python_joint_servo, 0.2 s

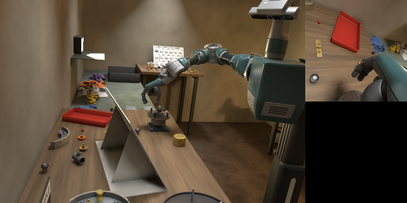R joints 101 59 -109 118 52 -73 86, 538 -213 163, 0 0 -100, 95 -32 0, 48, tips 15 15 125, 24 78 126, 7 79 125, -10 40 66, -22 39 60. Torso joints 742. Base. Camera 342 1031 555, 14 -95 -29, -98 -17 8
arm.servo_j([1.756, 1.034, -1.903, 2.066, 0.907, -1.273, 1.507])
arm.gripper.move(0.048)
arm.move_thumb(0.015, 0.015, 0.125)
arm.move_index(0.024, 0.078, 0.126)
arm.move_middle(0.007, 0.079, 0.125)
arm.move_ring(-0.010, 0.040, 0.066)
arm.move_little(-0.022, 0.039, 0.060)
torso.move(0.742)
base.move(0.000, 0.000, 0.000)

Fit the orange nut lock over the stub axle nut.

arm.servo_j([1.750, 1.059, -1.894, 2.035, 0.951, -1.102, 1.248])
arm.move_little(-0.021, 0.039, 0.059)
